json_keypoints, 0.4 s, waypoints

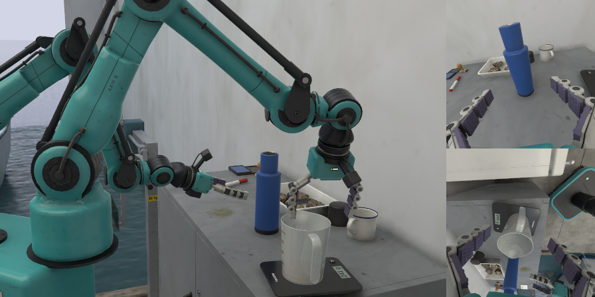R 339 -598 217, 23 14 -96, -51 86 1, 116. L 584 -298 156, 76 -55 -36, -58 -81 0, 116. Camera -605 -776 590, 89 39 -23, 40 -91 2
{"right": {"points": [311.1, -614.7, 332.2, 373.0, -656.2, 216.2, 304.4, -539.2, 217.1]}, "left": {"points": [492.6, -232.4, 199.2, 543.9, -353.1, 156.5, 623.3, -242.7, 156.3]}}

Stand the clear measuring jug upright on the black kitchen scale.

{"right": {"points": [305.5, -618.4, 362.4, 367.6, -659.9, 246.4, 298.7, -542.7, 247.3]}, "left": {"points": [492.6, -232.6, 199.0, 543.9, -353.4, 156.5, 623.3, -243.0, 156.2]}}
